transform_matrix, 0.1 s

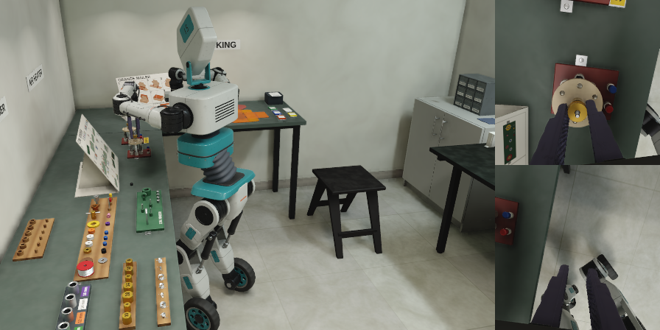R 333 -183 182, 0 0 -100, -71 -71 0, 26. L 529 -51 113, 0 0 -100, -56 -83 0, 25. Base. Camera -1047 1640 899, 43 -81 -39, -88 -47 1
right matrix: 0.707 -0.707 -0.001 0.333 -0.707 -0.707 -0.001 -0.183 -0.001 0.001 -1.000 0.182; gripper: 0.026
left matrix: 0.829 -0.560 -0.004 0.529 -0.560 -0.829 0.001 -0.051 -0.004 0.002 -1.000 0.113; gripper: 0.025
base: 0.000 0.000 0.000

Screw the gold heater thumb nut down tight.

right matrix: 0.707 -0.707 -0.002 0.334 -0.707 -0.707 -0.001 -0.183 -0.001 0.002 -1.000 0.182
left matrix: 0.725 -0.689 -0.004 0.530 -0.689 -0.725 0.001 -0.051 -0.004 0.002 -1.000 0.113; gripper: 0.040
